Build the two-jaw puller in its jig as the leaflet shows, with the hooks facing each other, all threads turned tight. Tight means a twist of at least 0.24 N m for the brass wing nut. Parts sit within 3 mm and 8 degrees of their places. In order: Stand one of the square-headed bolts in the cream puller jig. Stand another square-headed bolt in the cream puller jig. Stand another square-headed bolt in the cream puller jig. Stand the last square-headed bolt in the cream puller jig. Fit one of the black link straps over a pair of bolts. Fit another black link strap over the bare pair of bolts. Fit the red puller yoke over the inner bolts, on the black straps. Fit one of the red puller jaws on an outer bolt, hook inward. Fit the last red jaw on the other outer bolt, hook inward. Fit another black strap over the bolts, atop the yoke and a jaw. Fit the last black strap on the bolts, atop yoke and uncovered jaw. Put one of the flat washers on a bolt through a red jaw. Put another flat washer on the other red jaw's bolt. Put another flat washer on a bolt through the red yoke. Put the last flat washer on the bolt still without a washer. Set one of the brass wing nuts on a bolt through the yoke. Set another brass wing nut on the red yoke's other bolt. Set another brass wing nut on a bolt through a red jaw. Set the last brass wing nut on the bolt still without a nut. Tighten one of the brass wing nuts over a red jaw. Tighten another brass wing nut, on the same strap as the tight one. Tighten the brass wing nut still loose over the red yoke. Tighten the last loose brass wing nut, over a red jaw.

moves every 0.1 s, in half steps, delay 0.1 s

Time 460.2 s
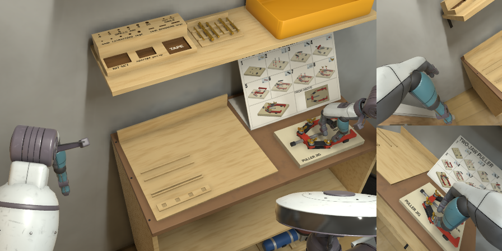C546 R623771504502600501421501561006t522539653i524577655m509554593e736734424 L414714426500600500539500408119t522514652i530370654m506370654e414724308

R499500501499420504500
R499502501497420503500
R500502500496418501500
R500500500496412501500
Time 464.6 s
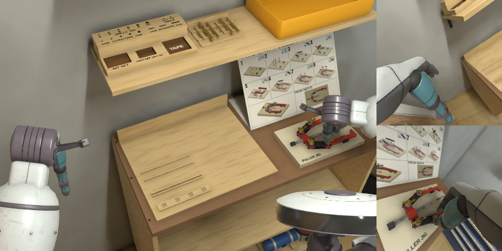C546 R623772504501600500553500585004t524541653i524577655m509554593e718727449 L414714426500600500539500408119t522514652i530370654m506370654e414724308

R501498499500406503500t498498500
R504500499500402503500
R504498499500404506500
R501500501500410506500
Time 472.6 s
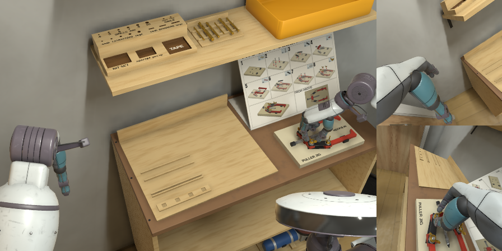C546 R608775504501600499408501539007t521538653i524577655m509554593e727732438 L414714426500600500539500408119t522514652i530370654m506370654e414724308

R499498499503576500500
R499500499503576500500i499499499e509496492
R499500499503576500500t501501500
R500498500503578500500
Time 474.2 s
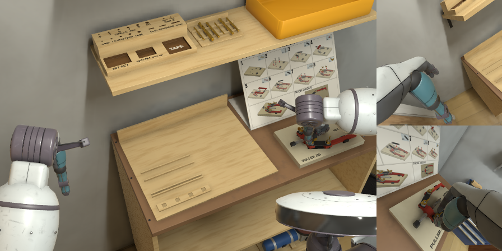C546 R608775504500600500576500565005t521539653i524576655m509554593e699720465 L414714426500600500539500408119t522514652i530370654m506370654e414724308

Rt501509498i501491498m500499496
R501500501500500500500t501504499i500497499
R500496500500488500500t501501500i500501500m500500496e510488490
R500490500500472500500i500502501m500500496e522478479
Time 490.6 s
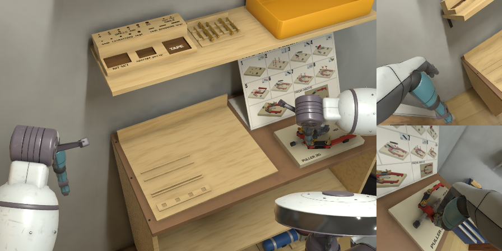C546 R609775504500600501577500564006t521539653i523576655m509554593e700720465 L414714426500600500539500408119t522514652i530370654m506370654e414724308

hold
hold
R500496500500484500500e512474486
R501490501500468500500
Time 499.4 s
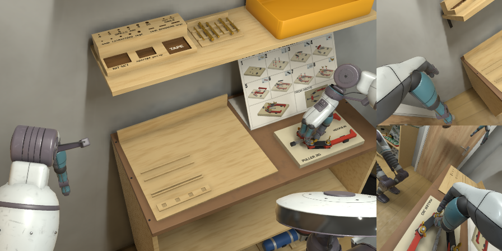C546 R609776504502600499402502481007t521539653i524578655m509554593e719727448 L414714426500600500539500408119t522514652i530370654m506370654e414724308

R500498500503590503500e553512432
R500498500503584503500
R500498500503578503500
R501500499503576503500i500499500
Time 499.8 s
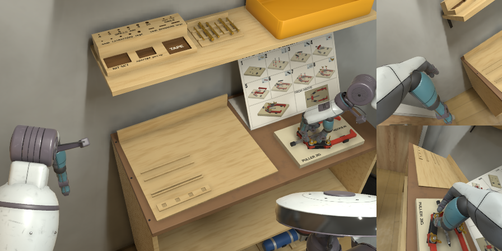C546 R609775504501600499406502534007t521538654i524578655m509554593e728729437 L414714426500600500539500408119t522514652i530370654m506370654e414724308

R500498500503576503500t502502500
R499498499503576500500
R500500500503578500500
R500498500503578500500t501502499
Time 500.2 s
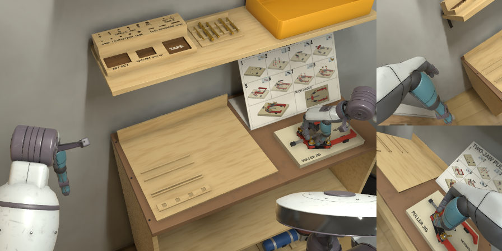C546 R609776504500600499445500584007t521539654i524577655m509554593e729730436 L414714426500600500539500408119t522514652i530370654m506370654e414724308

R499498499501580499500i499499500
R497500500501586499500
R499500501503592497500e445470567
R497498500501596496500
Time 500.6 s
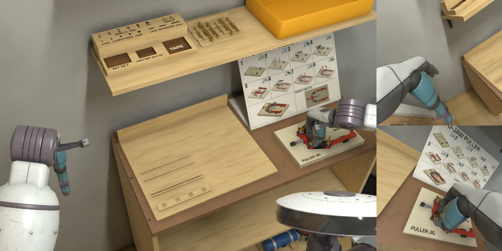C546 R609775504498600500506501600006t521539653i523577655m509554593e722727445 L414714426500600500539500408119t522514652i530370654m506370654e414724308

R497498500501600496500e412458588
R497500500500602494500e401454588
R499498501500604494500t502501500
R499498501500576494500e424474557
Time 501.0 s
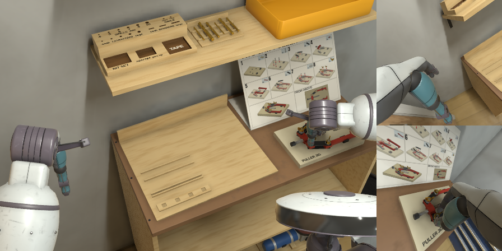C546 R608775504498600500571501570006t521539653i523577655m509554593e704719462 L414714426500600500539500408119t522514652i530370654m506370654e414724308

R499498501500534494500
hold
hold
R500496500500484500500i500501500
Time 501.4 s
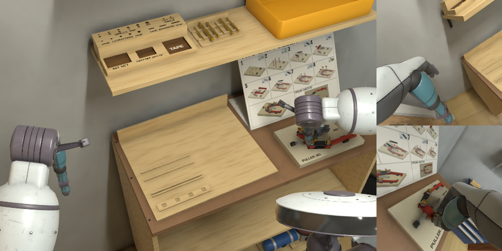C546 R609775504500600500577500564006t522539653i523577655m509554593e699717465 L414714426500600500539500408119t522514652i530370654m506370654e414723308

R499490501500468500500
R501480501500462500500
R501476499499456501500
R501486499499434501500t499499500
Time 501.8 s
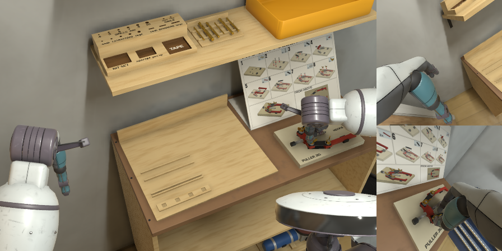C546 R608772504500600500556500583006t523540653i523578655m509554593e706718460 L414714426500600500539500408119t522514652i530370654m506370654e414723308

R501496501500410503500e582526426
R503500500500402503500
R503500497501402504500
R503502500501408504500
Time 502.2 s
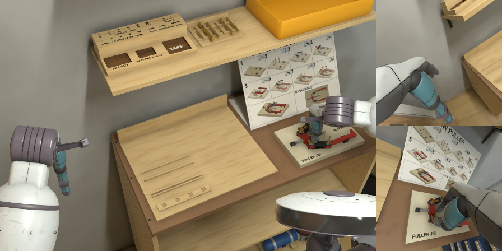C546 R608771504502600500491500600007t522539653i523578655m509554593e721725445 L414714426500600500539500408119t522514652i530370654m506370654e414724308

R501500501500414506500
R501500501499418504500
R501500501499422504500
R501500501499424504500
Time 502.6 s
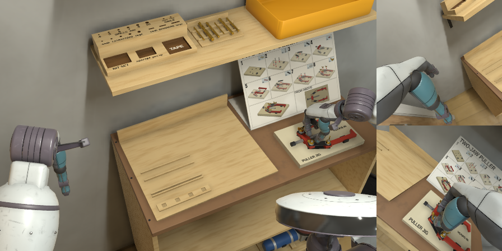C546 R609771504502600501434501576007t522539653i523578655m509554593e729730436 L414714426500600500539500408119t522514652i530370654m506370654e414724308

R500500500499424504500e503498494 Le501500499
R500502500497424503500
R500500503497422503500
R499502501496420501500
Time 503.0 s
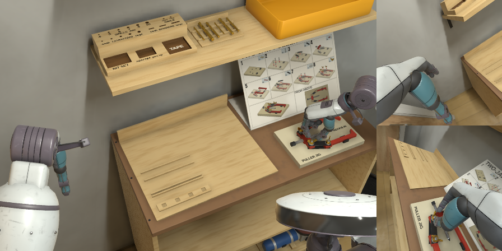C546 R609771504501600501402500520007t522539653i523578655m509554593e728729438 L414714426500600500539500408119t522514652i530370654m506370654e414724308

R500502500496416501500
R500502500497412500500e452486557
R499500501497404500500
R497500500497394500500e425480578
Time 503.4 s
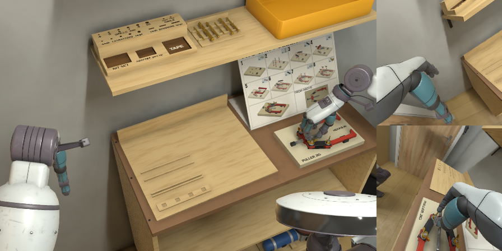C546 R609771504499600502411500454007t522539653i523578655m509554593e719727449 L414714426500600500539500408119t522514652i530370654m506370654e414723308

R497502500496390499500
R497502500497394497500e413482574
R497510500497428497500
R499522499497470497500
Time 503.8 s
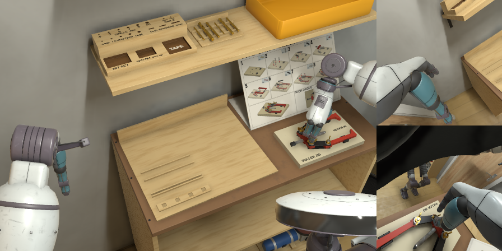C546 R608773504499600501455500411007t522539653i523578655m509554593e704724462 L413714426500600500539500408119t522514652i530370654m506370654e414723308

R501524499
R501514499500502497500
R500506500500536497500
R500502500500576497500e556506454
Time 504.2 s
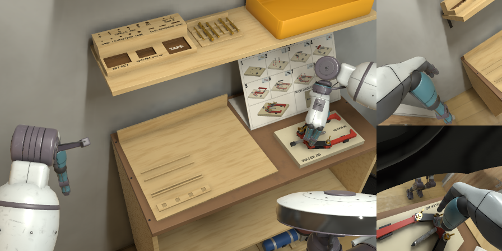C546 R608776504500600500447500415007t522539653i523578655m509554593e705726462 L414714426500600500539500408119t522514652i530370654m506370654e414723307

R503500500500600500500
R503498497501606501500
R501498499503602503500i500499500
R500498500503598503500e565510426 Le501500499
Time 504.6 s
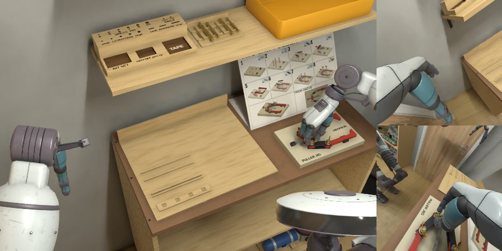C546 R609776504502600500402502482007t521538653i523578655m509554593e720729448 L414714426500600500539500408119t522514652i530370654m506370654e414723307

R500498500501590504500
R501496499501582504500t501501500i500499499
R501498499503578503500i500499499
R500498500504578501500
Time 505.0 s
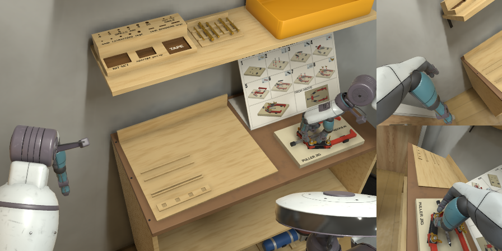C546 R609776504501600499409501542007t521539653i524578655m509554593e728730437 L414714426500600500539500408119t522514652i530370654m506370654e414723307

R499498499503576500500
R499498499503576500500
R500498500503578500500e496492504
R500498500503578500500 Le499504504
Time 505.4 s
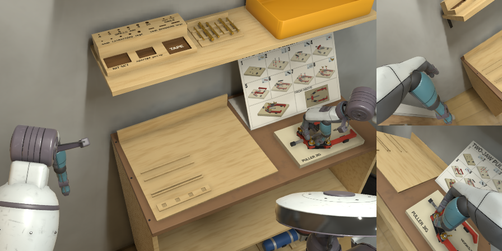C546 R609776504500600499446501584007t521538653i524577655m509554593e729731436 L414714426500600500539500408119t522514652i530370654m506370654e414723307

R499498499503580500500t501502500e473480535
R497500500501586499500
R499498501500592497500e439464570
R499500501500598497500
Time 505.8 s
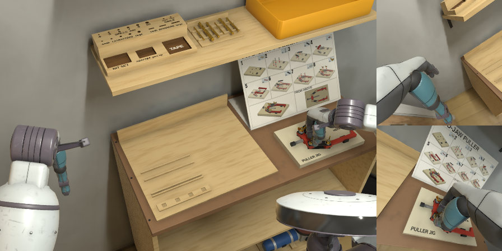C546 R609776504498600499508501600006t521539654i524577655m509554593e721726446 L414714426500600500539500408119t522514652i530370654m506370654e414724308

R497498500501604496500e411460589
R497498500501608496500
R497500500500602494500i500499501e400466580
R499500501500566494500
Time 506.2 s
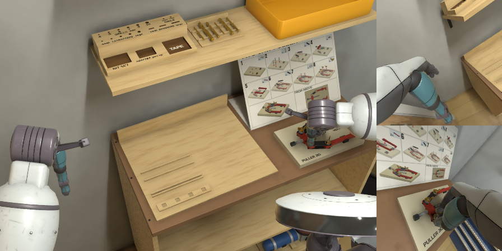C546 R608776504498600500573501569006t521539653i524577655m509554593e703719462 L414714426500600500539500408119t522514652i530370654m506370654e414724308

R499498501500526494500
Rt502501499i500500499
hold
hold
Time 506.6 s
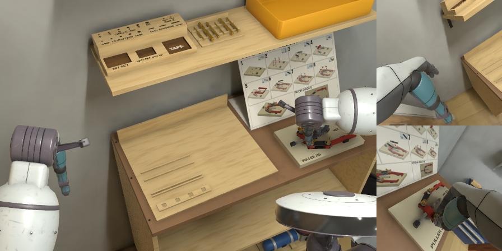C546 R609776504500600500576500565006t521539653i524576654m509554593e699718465 L414714426500600500539500408119t522514652i530370654m506370654e414724308

Ri500501500
R500496500500494500500t502502500
R500492500500478500500
R501486501500466500500
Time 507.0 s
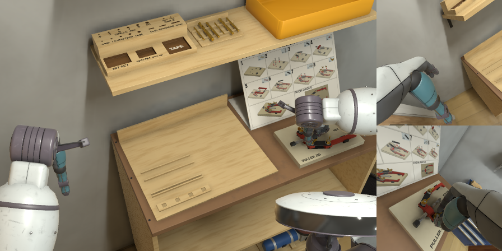C546 R608775504500600500571500570006t522539653i524577655m509554593e701718464 L414714426500600500539500408119t522514652i530370654m506370654e414724308

R501480501500462500500
R501480499499450501500t501500500
R500490500499424501500t499499500e569520442
R503498500500404503500e586528419
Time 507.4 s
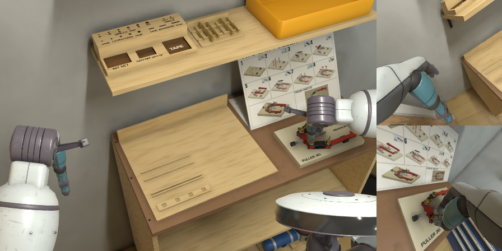C546 R608771504501600499537500593005t523540653i524577655m509554593e711720456 L413714426500600500539500408119t522514652i530370654m506370654e414724308

R504500499500402503500
R503500497501404504500
R501500501500410506500
R501500501500416506500
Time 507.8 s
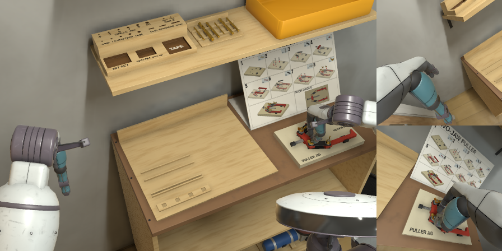C546 R609771504502600500461501592006t522539653i524577655m509554593e725727441 L414714426500600500539500408119t522514652i530370654m506370654e414724308

R501500501499420504500
R501500501499422504500
R501502501499424504500e506504486
R499502501499424504500
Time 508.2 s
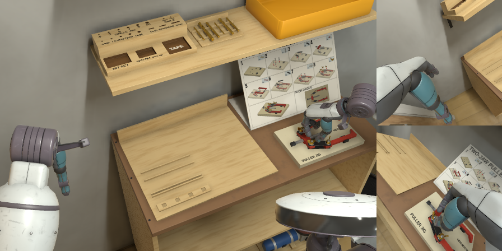C546 R609771504501600501416500555006t522539653i524577655m509554593e729730435 L414714426500600500539500408119t522514652i530370654m506370654e414724308

R499500501497424503500
R500502500496424501500
R499500501496420501500e468486539
R499502501496414501500
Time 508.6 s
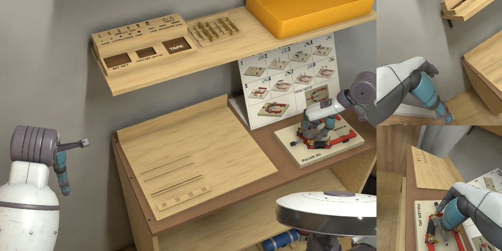C546 R609771504500600501400500499006t522539653i524577655m509554593e725729441 L414714426500600500539500408119t522514652i530370654m506370654e414723308

R499500501497408500500e448482561
R500502500497400500500
R497502500497392500500e422482581 Le501500499
R497502500496390499500 Le499506504
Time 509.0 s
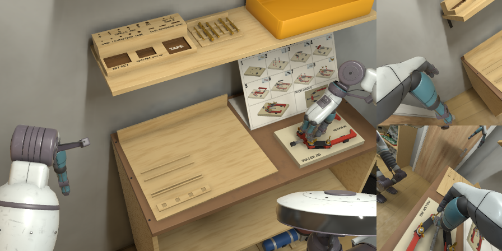C546 R609772504498600501428500430006t522539653i524577655m509554593e713726454 L414714426500600500539500408119t522514652i530370654m506370654e414723307

R497502500497404497500
R497514500497444497500
R499524499
R503520497499498496500
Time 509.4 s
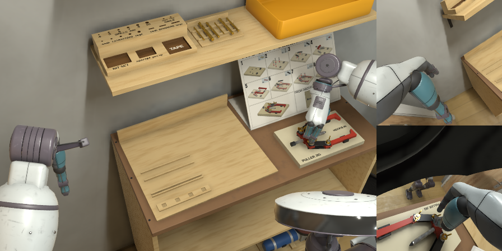C546 R608774504499600500456500410006t522539653i524577655m509554593e703725463 L413714426500600500539500408119t522514652i530370654m506370654e414724308

R501510499500512497500
R500504500500552497500e539502471
R500502500500590500500
R501498499501604501500
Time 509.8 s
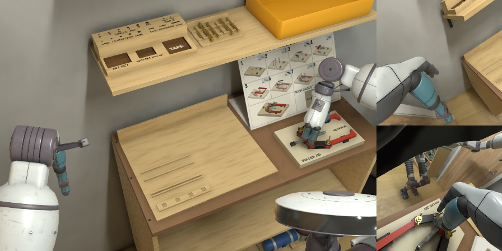C546 R608776504501600500428501431006t522539653i524577655m509554593e710726457 L413714426500600500539500408119t522514652i530370654m506370654e414724308

R504498499501604501500e576514423
R501498499501600501500
R500498500503594503500
R500500500503588503500
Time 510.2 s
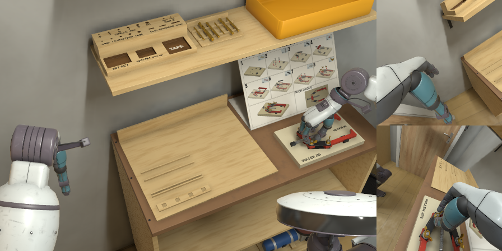C546 R609776504502600500400502506007t521539653i524578655m509554593e724729443 L414714426500600500539500408119t522514652i530370654m506370654e414723308

R501498499503580503500
R501498499503576503500t501500501
R499498499503576503500
R499500499501576501500i499499500
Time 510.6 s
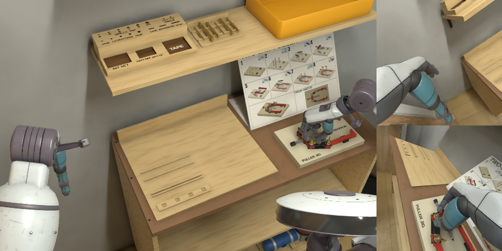C546 R609776504500600499419501559007t521538654i524578655m509554593e729731436 L414714426500600500539500408119t522514652i530370654m506370654e414723308

R500500500503578500500e501492499 Le501500501
R500500500503578500500
R499498499503578500500t501501499i500499500
R499500499501582499500
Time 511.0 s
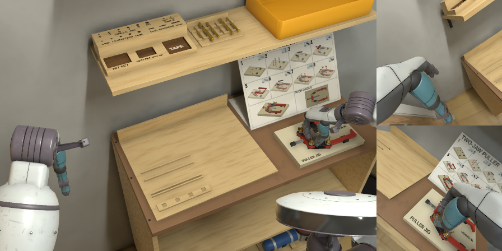C546 R609776504499600499458500591007t521538654i523578655m509554593e728730437 L414714426500600500539500408119t522514652i530370654m506370654e414724308

R497500500501588496500e450470563
R497500500501594496500
R499498501501602496500t501502500e417454586
R499498501501606496500
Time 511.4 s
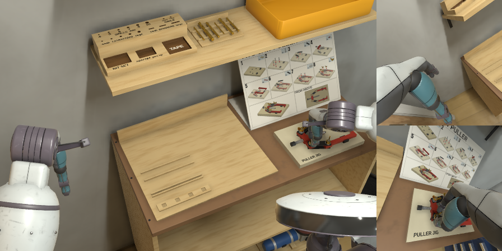C546 R609776504498600500535501594007t521538653i523577655m509554593e716723451 L414714426500600500539500408119t522514652i530370654m506370654e414724308

R499498501500606494500i500499500e398466587
R497500500500590494500
R497498500500550494500
R500500500499516496500
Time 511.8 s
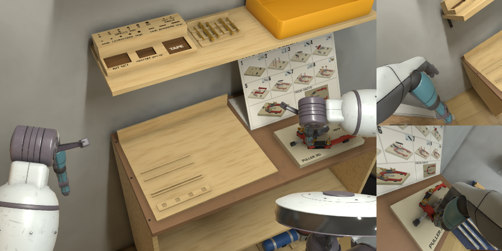C546 R608776504499600501576500565006t520539653i524576655m509554593e700719464 L413714426500600500539500408119t522514652i530370654m506370654e414724308

Rt503502499i500501500
hold
R499498501499494499500
R499494501500480500500e516496488
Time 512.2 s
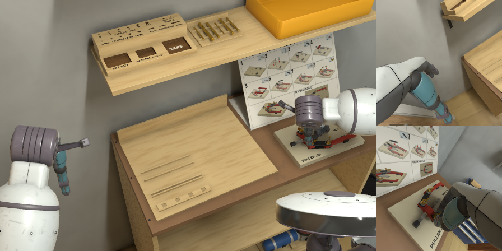C546 R608776504500600500574500567006t521539653i524577655m509554593e700719465 L414714426500600500539500408119t522514652i530370654m506370654e414724308

R500486500500466500500
R503478500500462500500
R503480500501452501500t501501500
R500488500500426503500t499499501e566516442
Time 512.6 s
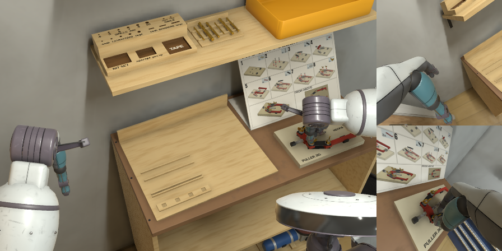C546 R608772504501600500553500585005t523540652i524577655m509554593e707719459 L414714426500600500539500408119t522514652i530370654m506370654e414724308

R500496500499406501500e585524424
R503498500500402503500
R504500499501404504500
R503502500500410506500
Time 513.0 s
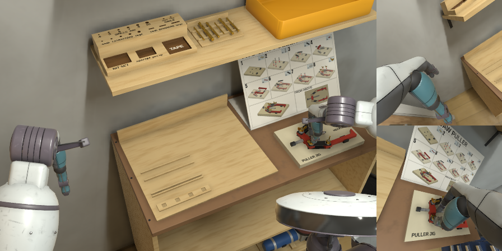C546 R608771504502600500485500599006t522539653i524577655m509554593e722725444 L414714426500600500539500408119t522514652i530370654m506370654e414724308

R501500501499416504500
R500500500499420504500
R500500500499422504500
R501502501499424504500
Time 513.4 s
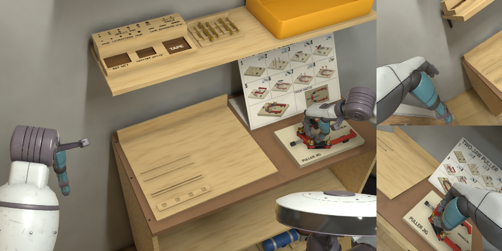C546 R608771504502600501431501573006t522539653i524577655m509554593e729730436 L414714426500600500539500408119t522514652i530370654m506370654e414724308

R501502501499424504500
R501500501497424503500e491492511 Le501500501
R500500503497422503500
R499498501497418503500
